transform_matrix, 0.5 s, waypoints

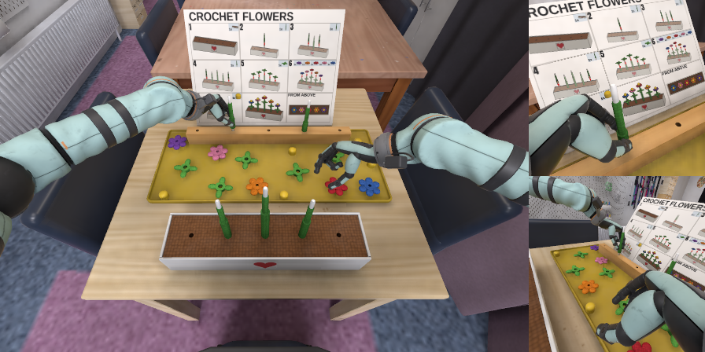R 502 -130 835, -30 50 -81, 86 51 -1, 21, tips 13 16 104, 13 63 105, 5 37 61. L 706 88 811, 0 -57 -82, -100 0 1, 3, tips 13 -28 104, 13 -51 105, 5 -37 58. Base. Head 0 40. Camera 206 -1 1253, 58 0 -81, 0 -100 0
right matrix: -0.408 0.863 -0.298 0.502 0.705 0.505 0.498 -0.130 0.580 -0.007 -0.814 0.835; gripper: 0.021; thumb: 0.013 0.016 0.104; index: 0.013 0.063 0.105; middle: 0.005 0.037 0.061
left matrix: 0.003 -1.000 -0.004 0.706 -0.823 0.000 -0.568 0.088 0.568 0.005 -0.823 0.811; gripper: 0.003; thumb: 0.013 -0.028 0.104; index: 0.013 -0.051 0.105; middle: 0.005 -0.037 0.058
base: 0.000 0.000 0.000
head: -0.001 0.698

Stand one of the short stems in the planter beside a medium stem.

right matrix: -0.160 0.980 -0.117 0.627 0.799 0.198 0.567 -0.140 0.579 -0.003 -0.815 0.822; gripper: 0.022; index: 0.012 0.064 0.106; middle: 0.005 0.037 0.062
left matrix: -0.081 -0.995 -0.063 0.664 -0.815 0.102 -0.570 0.096 0.573 0.005 -0.819 0.859; gripper: 0.000; thumb: 0.014 -0.035 0.102; index: 0.014 -0.044 0.103; middle: 0.006 -0.037 0.054
